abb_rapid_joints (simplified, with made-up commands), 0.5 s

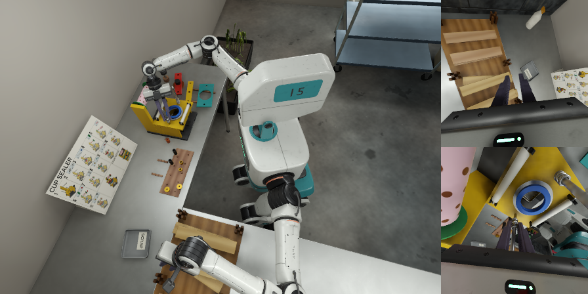R joints 114 63 -113 81 -51 85 -80, 481 -320 170, -5 48 -88, -100 -9 0, 18. L joints 130 74 -98 109 -87 90 -85, 484 379 307, 50 0 -86, 75 -50 44, 25. Torso joints 255. Base. Camera 231 449 1209, 1 -46 -89, -98 16 -9
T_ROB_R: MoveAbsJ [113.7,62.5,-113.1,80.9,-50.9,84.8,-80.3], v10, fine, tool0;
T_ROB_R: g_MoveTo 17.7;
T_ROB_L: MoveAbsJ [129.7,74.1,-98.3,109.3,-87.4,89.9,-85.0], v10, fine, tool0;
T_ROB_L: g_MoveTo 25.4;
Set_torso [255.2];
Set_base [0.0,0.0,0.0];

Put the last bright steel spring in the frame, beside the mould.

T_ROB_R: MoveAbsJ [111.2,63.1,-113.3,81.7,-51.7,82.1,-81.2], v50, fine, tool0;
T_ROB_R: g_MoveTo 0.0;
T_ROB_L: MoveAbsJ [129.6,74.2,-98.3,109.4,-87.5,89.8,-85.0], v10, fine, tool0;
